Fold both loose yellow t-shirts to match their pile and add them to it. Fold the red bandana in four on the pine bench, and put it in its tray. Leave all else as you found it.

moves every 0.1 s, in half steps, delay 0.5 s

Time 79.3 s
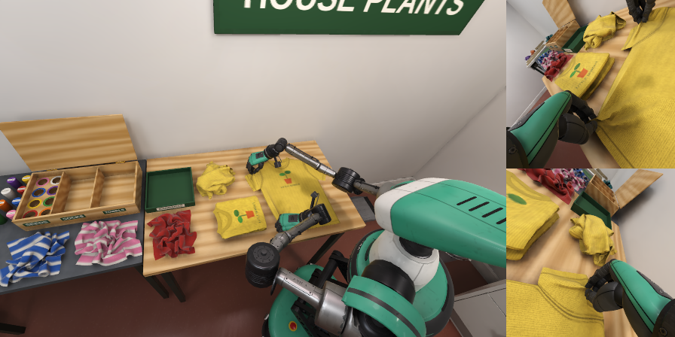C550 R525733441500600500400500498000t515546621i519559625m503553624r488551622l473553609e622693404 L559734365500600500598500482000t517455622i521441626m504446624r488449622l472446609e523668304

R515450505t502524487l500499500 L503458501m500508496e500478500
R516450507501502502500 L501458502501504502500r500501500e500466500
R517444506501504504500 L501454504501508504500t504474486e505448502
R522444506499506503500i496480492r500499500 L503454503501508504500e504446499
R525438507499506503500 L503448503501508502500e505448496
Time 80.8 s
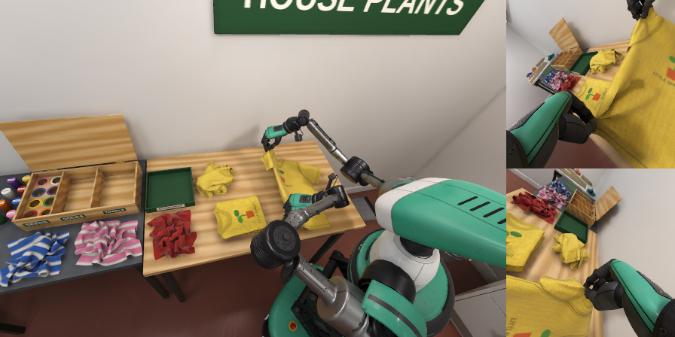C550 R540692446495600501400495507000t516547622i523558626m503553624r488550622l473552609e631685413 L561700367495600502595505469000t516455622i516441626m504446624r488450622l472447609e525632304

R526444505501508504500t504525486i504477491 L497450503501510504500
R524446506502510506500 L495452504502512506500
R523448504502512506500t503525486 L491450504504512505500e498478475
R525448503500512506500 L486450502504512505500e496478469
R524448501502512506500 L481450501504512505500
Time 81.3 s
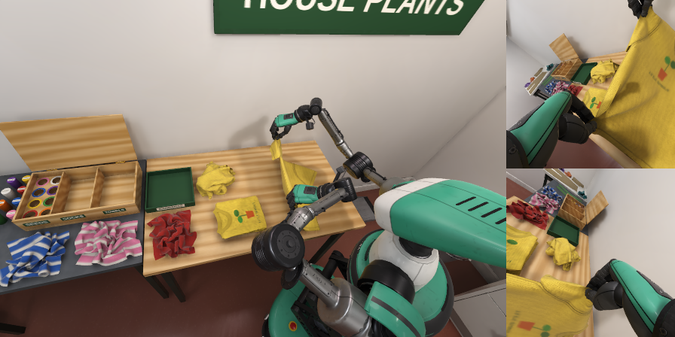C550 R547676448492600501401492513000t515547622i515560626m503553625r488550622l473551609e634681417 L561686368493600503592508461000t516455622i516441626m504446624r488450622l472447609e526626300

R523450499502512506500 L478452500502512506500
R523450499502512506500 L473452502503512507500
R524450501500512506500 L470452501505512507500
R523452499500512506500 L468452502504512505500
R521452498502512506500 L468454502504512505500
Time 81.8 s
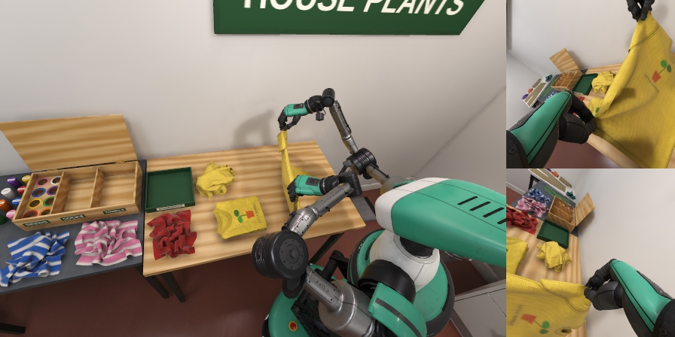C550 R553663449487599503403487522000t517547622i519560627m505553625r488550622l473551609e636676419 L558673369489599507587513452000t516455622i516441626m504446624r488450622l472447609e525621294

R520454496502512506500 L467454503504512505500
R518456497502512506500 L464456502504512505500
R518456497502512506500 L464456502505512507500e493498462
R518456497502514506500 L467456503505514507500
R516458496502514506500 L469458504502512506500e490510476
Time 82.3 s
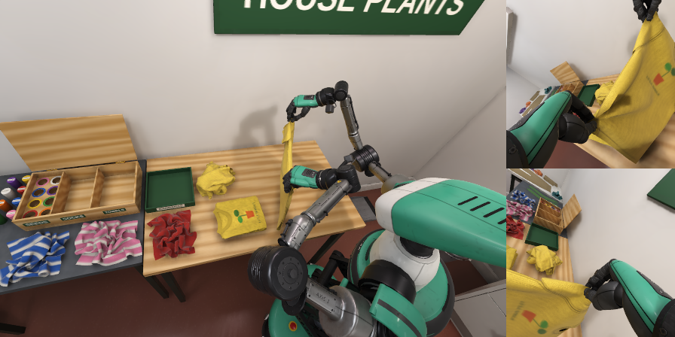C550 R558651449482598506407481532000t517547622i519560627m505553625r488550622l473551609e638673420 L551661370486598511581518444000t516455622i516441626m504446624r488450622l472447609e523619286

R512458493502512506500 L467460505502512506500
R510462494501512504500 L467464505504512505500
R510462492501512504500 L469462504506512504500
R509462490502512506500 L469464504506510504500
R511464489504512505500 L470464506504510505500
